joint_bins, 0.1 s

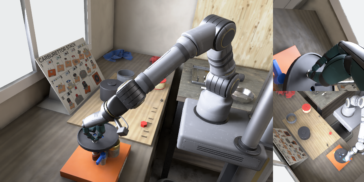R joints -60 31 -11 94 -42 36 66, 440 349 975, 5 -16 -99, 97 24 1, 0, tips 12 30 104, 14 44 103, 6 37 58. Torso joints 586. Base. Camera 209 779 1430, 21 -84 -49, -95 -29 9

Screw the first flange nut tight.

128 128 128 128 128 128 128 34 128 128 128 128 130 128 128 128 128 128 128 128 128
